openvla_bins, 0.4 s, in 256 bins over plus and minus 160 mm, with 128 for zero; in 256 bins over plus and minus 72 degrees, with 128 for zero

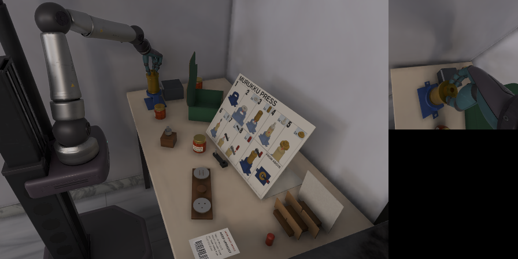R -209 -291 1313, -1 80 60, 47 -52 71, 30, tips 14 25 124, 24 70 125, 6 70 125, -10 42 56, -22 41 51. Base. Camera 731, 1 -81 -59

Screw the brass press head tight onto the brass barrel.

128 128 128 127 77 91 117 128 122 128 128 133 128 128 134 128 128 127 131 129 127 130 128 128 128
